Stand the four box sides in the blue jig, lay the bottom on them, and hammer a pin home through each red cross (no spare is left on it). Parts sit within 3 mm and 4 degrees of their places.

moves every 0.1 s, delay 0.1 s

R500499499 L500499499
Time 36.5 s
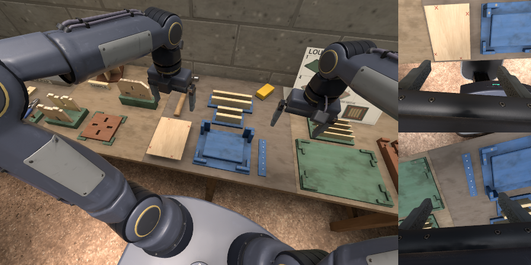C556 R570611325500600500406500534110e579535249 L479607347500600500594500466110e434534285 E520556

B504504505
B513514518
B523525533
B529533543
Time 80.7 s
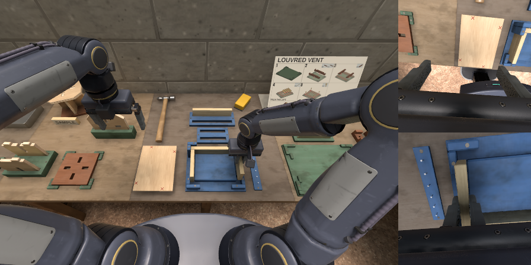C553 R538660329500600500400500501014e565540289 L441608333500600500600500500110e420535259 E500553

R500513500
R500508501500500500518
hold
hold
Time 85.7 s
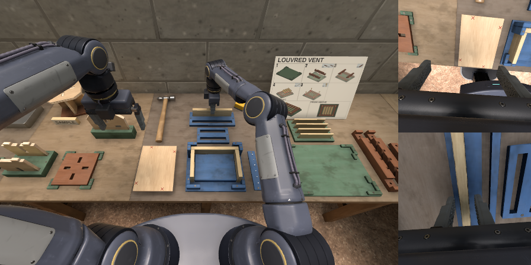C553 R516665405500600500499500400032e544591333 L441608333500600500600500500110e420535259 E500553

hold
hold
R500499499
R500500499500500500468
hold
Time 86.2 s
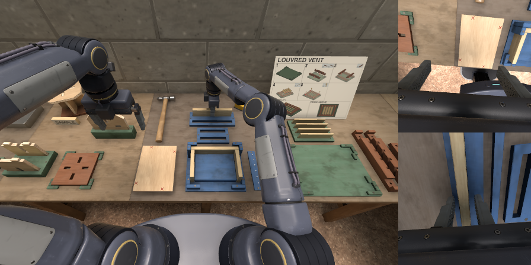C553 R516667405500600500499500400032e544592334 L441608333500600500600500500110e420535259 E500553

R501499499
hold
hold
hold
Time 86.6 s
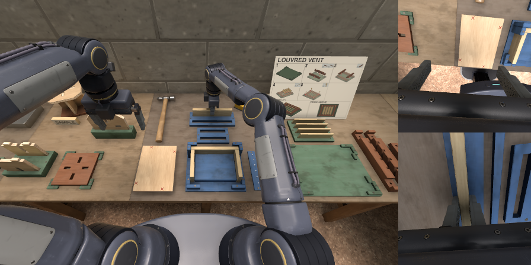C553 R516667405500600500499500400014e544592334 L441608333500600500600500500110e420535258 E500553

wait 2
R500491499
R500482499
R500470499
R501460498
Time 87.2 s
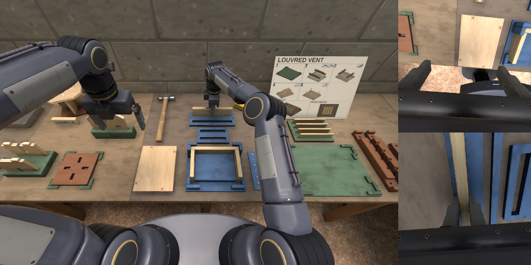C553 R516663405500600500499500400014e544589333 L441608333500600500600500500110e420535258 E500553

R501451495
R501451489
R500463475
R501479462e527458479
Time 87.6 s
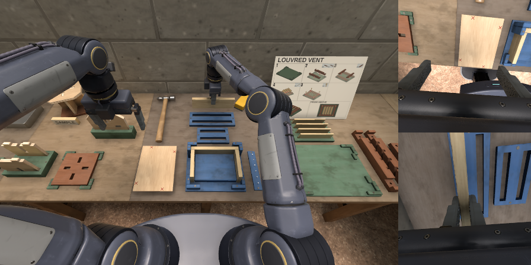C553 R516644402500600500499500400014e546577328 L441608333500600500600500500110e420535258 E500553

R501491452e530459476
R501496448e527463473
R500499445
R501500444
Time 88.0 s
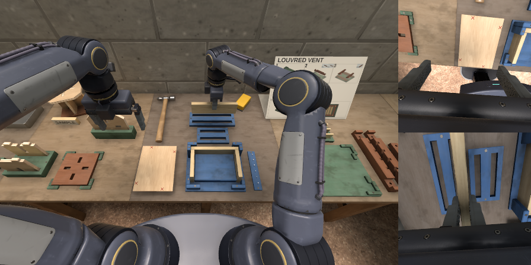C553 R516640383500600501499501400014e558560317 L441608333500600500600500500110e420535259 E500553

R501500443
R500500444
R500499444
R500499444
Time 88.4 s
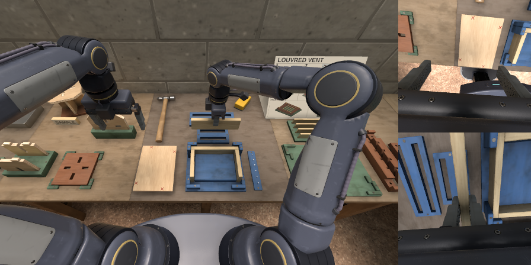C553 R515641359500600500499500400014e563549304 L441608333500600500600500499110e420535259 E500553

R501499445
R500499444
R500499444
R500499445
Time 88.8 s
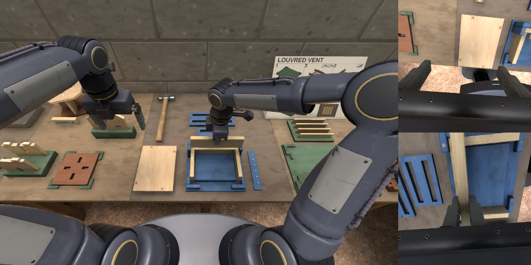C553 R515641336500600500499500400014e567541290 L441608333500600500600500500110e420535259 E500553

R501501447
R500503448
R501508462
R500513480
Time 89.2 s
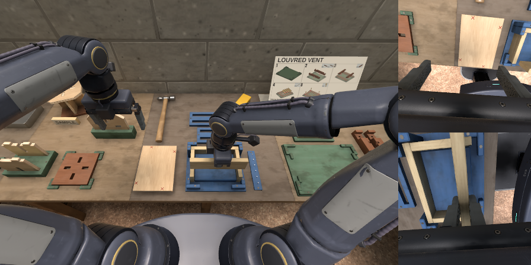C553 R515642315500600500499500400014e569537280 L441608333500600500600500500110e420535259 E500553

R500512493
hold
hold
hold
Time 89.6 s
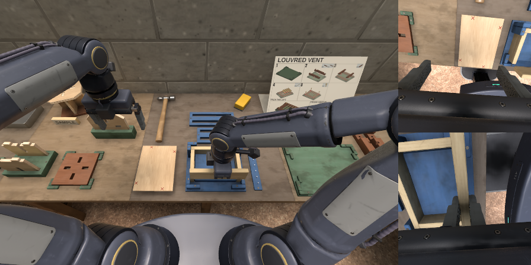C553 R515646312500600500499500400014e568538282 L441608333500600500600500500110e420535259 E500553

R500506499500500499500
R499513499500500497500
R499519499500500496500
R500521500501500496500
